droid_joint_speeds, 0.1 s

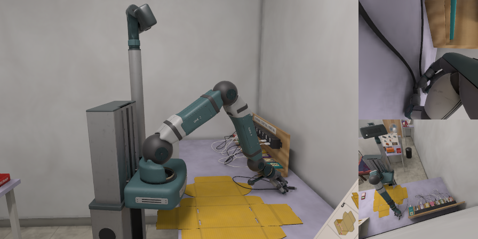R joints -29 50 109 -33 -56, 608 282 1, 63 -22 -74, 33 94 0, 7, tips 17 31 106, 18 63 107, 7 44 75. Torso joints 590. Base. Camera 264 -845 580, -14 97 -20, 99 14 -3

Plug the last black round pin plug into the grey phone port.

[0.00, 0.00, 0.00, 0.00, 0.00, 0.92, 0.000, 0.000, 0.000, 0.000, 0.000, 0.000, 0.000, 0.000, 0.000, 0.000, 0.000, 0.000, 0.00]
